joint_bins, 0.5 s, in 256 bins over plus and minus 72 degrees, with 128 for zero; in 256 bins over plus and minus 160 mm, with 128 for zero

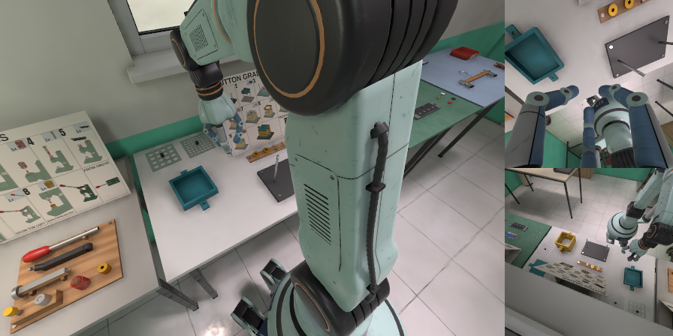R joints 18 4 101 -3 74 147, 354 -140 227, -18 -6 -98, -94 -28 19, 36, tips 0 -26 147, 22 13 147, -22 13 147. Torso joints 186. Base. Camera 26 150 631, 41 -50 -77, -77 -63 0

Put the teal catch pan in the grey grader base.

102 145 119 117 120 116 65 128 128 128 128 128 128 128 128 128 128 128 128 128
